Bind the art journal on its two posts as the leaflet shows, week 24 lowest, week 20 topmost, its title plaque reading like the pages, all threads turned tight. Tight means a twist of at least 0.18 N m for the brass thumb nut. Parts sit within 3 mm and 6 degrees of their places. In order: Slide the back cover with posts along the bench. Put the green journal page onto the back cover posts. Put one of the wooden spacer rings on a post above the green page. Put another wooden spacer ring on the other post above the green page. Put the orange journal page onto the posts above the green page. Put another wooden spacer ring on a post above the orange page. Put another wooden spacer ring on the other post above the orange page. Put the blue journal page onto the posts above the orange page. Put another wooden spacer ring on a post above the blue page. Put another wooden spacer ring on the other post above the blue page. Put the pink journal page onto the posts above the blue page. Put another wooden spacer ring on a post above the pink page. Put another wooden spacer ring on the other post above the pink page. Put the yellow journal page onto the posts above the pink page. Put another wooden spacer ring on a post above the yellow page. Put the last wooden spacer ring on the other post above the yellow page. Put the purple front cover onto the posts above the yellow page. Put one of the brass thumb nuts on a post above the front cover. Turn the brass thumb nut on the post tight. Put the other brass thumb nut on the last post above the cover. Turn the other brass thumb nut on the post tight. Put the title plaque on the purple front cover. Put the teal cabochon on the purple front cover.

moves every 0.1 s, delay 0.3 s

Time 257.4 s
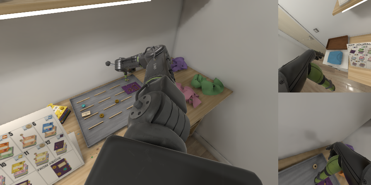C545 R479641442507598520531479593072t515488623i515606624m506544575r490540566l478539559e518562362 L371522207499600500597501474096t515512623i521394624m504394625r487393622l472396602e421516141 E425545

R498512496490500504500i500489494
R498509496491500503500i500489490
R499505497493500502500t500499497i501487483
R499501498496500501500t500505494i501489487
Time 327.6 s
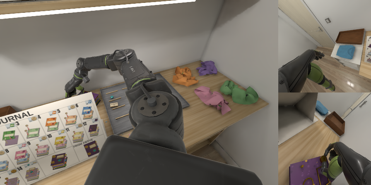C545 R404638377500600500412500452010t516530607i519565608m506545569r490542561l479540556e487565359 L371523207500600500597500474096t515512623i521394624m504394625r487393622l472396602e422516141 E425545

Rt499497500i502504500
Rt494499500i507502500
Rt489501500i511498500
Rt487503500i511495500
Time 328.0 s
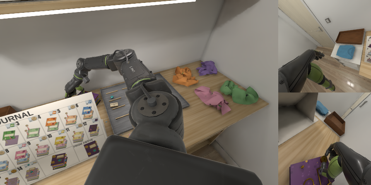C545 R404638377500600500412500452014t517527607i518568608m506545569r490542561l479540556e487565359 L371523207499600500597501474096t515512623i521394624m504394625r487393622l472396602e422516141 E425545

Rt492504500i507494500
Rt498506499i501493499
Rt504509499i496492498
Rt506509498i495492497
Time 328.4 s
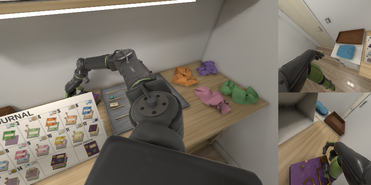C545 R404638377500600500412500452010t504529607i531564608m506545569r490542561l479540556e487565359 L371523207499600500597501474096t515512623i521394624m504394625r487393622l472396602e422516141 E425545

Rt506505499
Ri495495497
Rt507504498
Rt508504498i494495497
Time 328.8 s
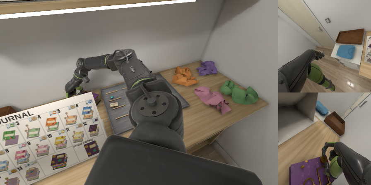C545 R404638377500600500412500452004t505534607i529561608m506545569r490542561l479540556e487565360 L371523207499600500597501474096t515512623i521394624m504394625r487393622l472396602e421516141 E425545

Rt508504497i494495496
Rt509504497i494494497
Rt509504496i495493496
Ri496493496
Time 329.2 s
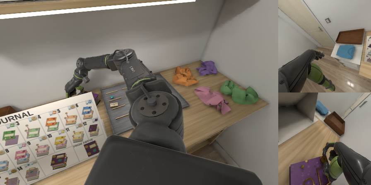C545 R404637377500600500412500452007t509532608i525564609m506545569r490542561l479540556e487565360 L371523207499600500597501474096t515512623i521394624m504394625r487393622l472396602e421516141 E425545

Rt506506496
Rt501498499i498501499
Rt500497499i499504500
Rt499497499i501505500
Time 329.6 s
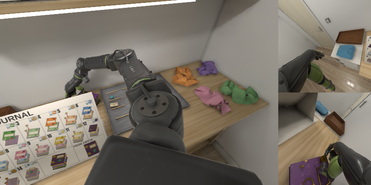C545 R404638377500600500412500452010t517530607i518565608m506545569r490542561l479540556e487565359 L371523207500600500597500474096t515512623i521394624m504394625r487393622l472396602e422516141 E425545

Rt496498500i505503500
Rt490500500i509499500
Rt487502500i512496500
Rt490504500i509494500
